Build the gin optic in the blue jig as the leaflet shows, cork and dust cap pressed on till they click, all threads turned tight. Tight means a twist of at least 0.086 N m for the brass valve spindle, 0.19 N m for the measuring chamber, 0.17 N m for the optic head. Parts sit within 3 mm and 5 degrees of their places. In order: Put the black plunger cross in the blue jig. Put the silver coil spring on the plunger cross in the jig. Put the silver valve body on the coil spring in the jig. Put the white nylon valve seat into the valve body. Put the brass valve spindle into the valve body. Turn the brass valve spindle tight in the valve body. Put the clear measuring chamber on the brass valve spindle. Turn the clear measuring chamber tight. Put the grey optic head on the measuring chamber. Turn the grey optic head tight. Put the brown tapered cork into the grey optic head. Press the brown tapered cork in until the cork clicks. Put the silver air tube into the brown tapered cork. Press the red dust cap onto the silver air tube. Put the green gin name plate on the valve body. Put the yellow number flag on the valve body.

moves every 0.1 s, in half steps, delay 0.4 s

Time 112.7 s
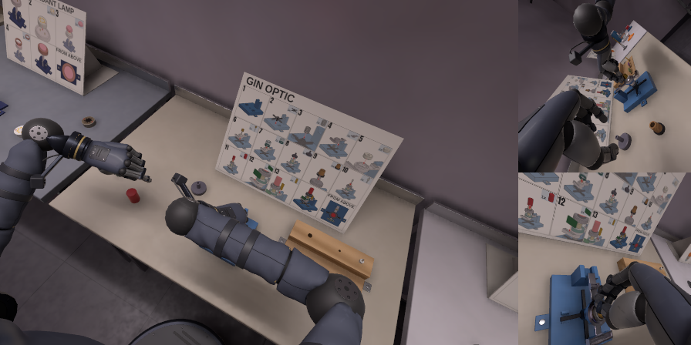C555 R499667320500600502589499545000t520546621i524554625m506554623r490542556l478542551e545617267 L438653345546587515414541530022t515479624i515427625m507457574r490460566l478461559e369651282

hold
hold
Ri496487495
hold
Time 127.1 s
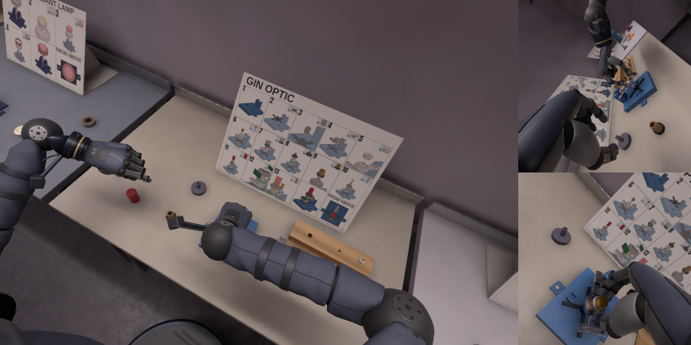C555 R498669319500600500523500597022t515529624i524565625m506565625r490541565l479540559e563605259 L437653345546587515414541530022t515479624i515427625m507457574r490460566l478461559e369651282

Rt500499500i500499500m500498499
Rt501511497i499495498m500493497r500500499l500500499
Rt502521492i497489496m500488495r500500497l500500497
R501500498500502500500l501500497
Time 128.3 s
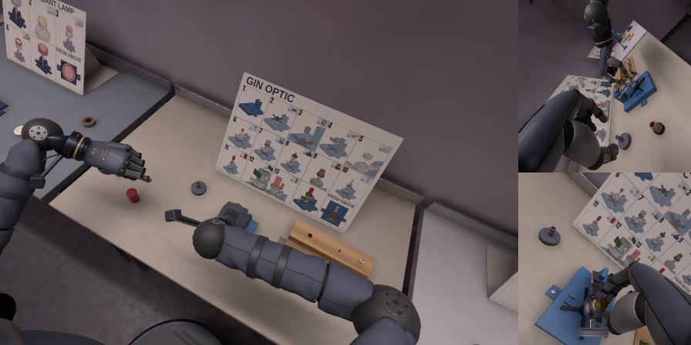C555 R498669320500600501542499591011t512534624i523558625m506561626r490540561l479539555e560608261 L437653345546587515414541530022t515479624i515427625m507457574r490460566l478461559e369651282

R499500497499530502500t509526490i497489496m497482491l500501499
R501500498500530500500t511529487i497488495m498480489r499501499l500501499
R501500498500530500500m500482490
R498500499500532500500t512528488i497487494r499501499l500501499
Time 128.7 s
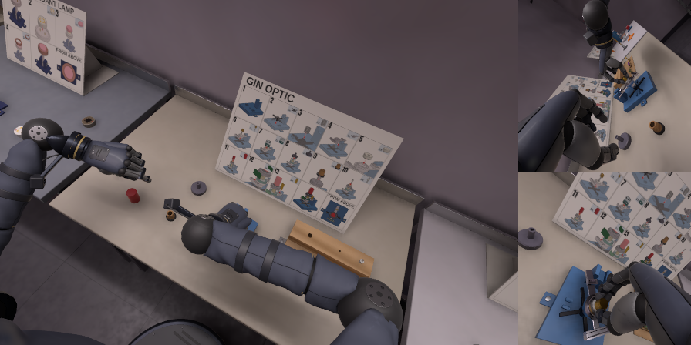C555 R498668320500600500561499579010t510534623i524557625m507562627r490541557l479540552e555610264 L437653345546587515414541530022t515479624i515427625m507457574r490460566l478461559e369651282

R498500499499532502500i497486494m496481490r500502499e475508513
R498500499497528501500
R500500500498518499500
Rt513527488i496485494m500485492
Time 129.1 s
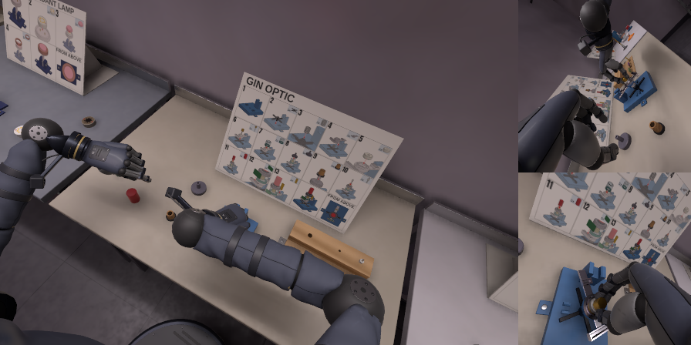C555 R498669319501600501577499563009t511535623i524558625m508561626r490542556l478541551e550614266 L438653345546587515414541530022t515479624i515427625m507457574r490460566l478461559e369651282

R500500500
hold
Rt511521492i497488496m501489495
Rt504507498i499496499m501496498
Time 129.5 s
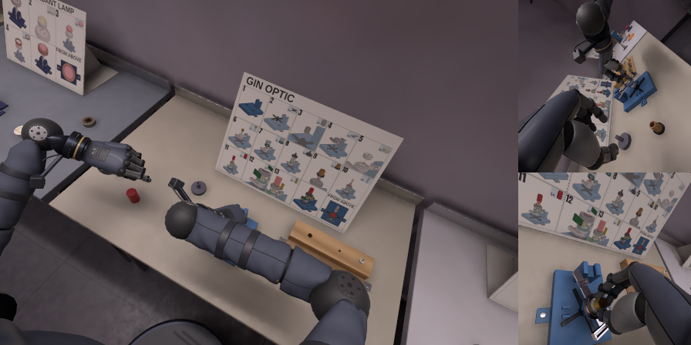C555 R498669319501600500585499552007t510536623i525558625m504558625r490543556l478542551e546614267 L437653345546587515414541530022t515479624i515427625m507457574r490460566l478461559e369651282

Rt500499500i500501500m500501500
Rt500498500i499502500m499502500
Rt500497500i499503500m499504500
Rt501496500i500504500m499505500
Rt503494501i499505500m501506500r500498504l500498504
Rt504495501r500499503l500499503
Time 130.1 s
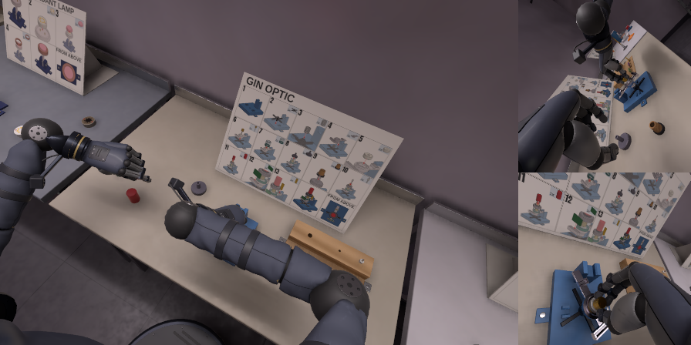C555 R498668319501600500585499552009t510535623i526560626m505558625r490543556l478542551e546614267 L437653345546587515414541530022t515479624i515427625m507457574r490460566l478461559e369651282

Rt503497501m502502500r500498507l501498506
Rt502499500r500499504
Rm501500500r500500504l500500503
Rt501500500r500500502l500500502
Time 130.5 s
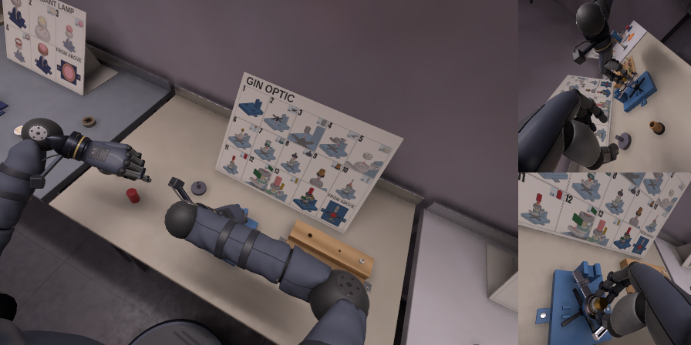C555 R498669319501600500585500552020t512530624i525564626m504564625r490542558l478541552e546614267 L437653345546587515414541530022t515479624i515427625m507457574r490460566l478461559e369651282

Rr500500502l500500502
Rl501499502
Rr500500502
R500500500500498500500r500499501
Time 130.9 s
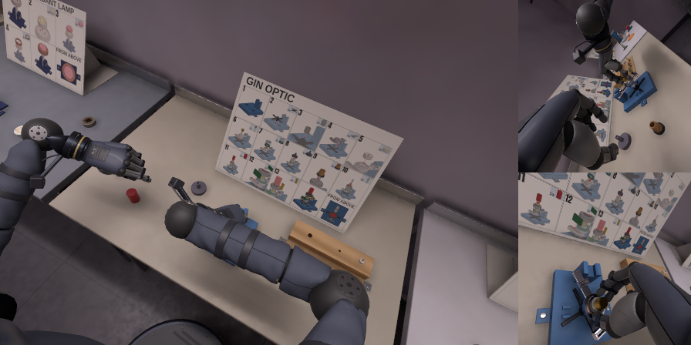C555 R498669319501600500585500552023t514528624i524566626m506565625r490541564l478540558e546614267 L437653345546587515414541530022t515479624i515427625m507457574r490460566l478461559e369651282

R500500500500494500500r500499501
R500500500500486500500
R503500499500470500500
R503498499500456500500
R500498500500446500500
R500500500499442502500e545472478
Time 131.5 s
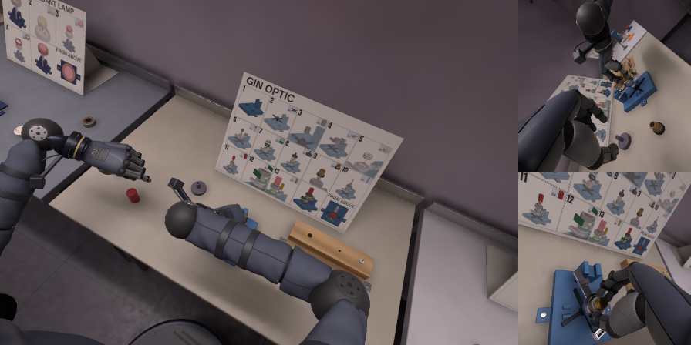C555 R498669319501600500583500555023t515528624i524566626m506565625r490540566l479539559e547614267 L437653345546587515414541530022t515479624i515427625m507457574r490460566l478461559e369651282

R500500500499442502500
R500500500502442501500
R500500500502448501500
R503498499500460500500e531478481
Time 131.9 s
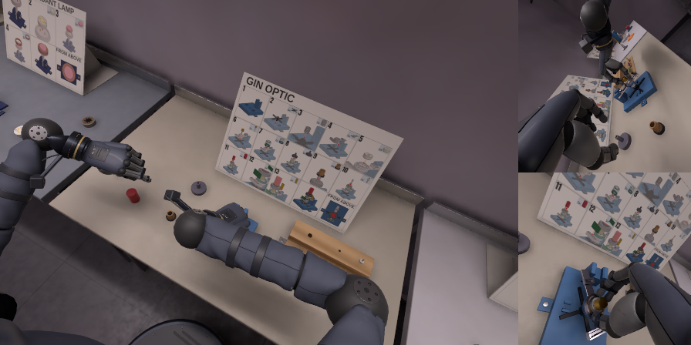C555 R498669319501600500560500580023t515528624i524566626m506565625r490540566l479539559e556610263 L437653345546587515414541530022t515479624i515427625m507457574r490460566l478461559e369651282

R500498500499476502500
R500500500
hold
hold
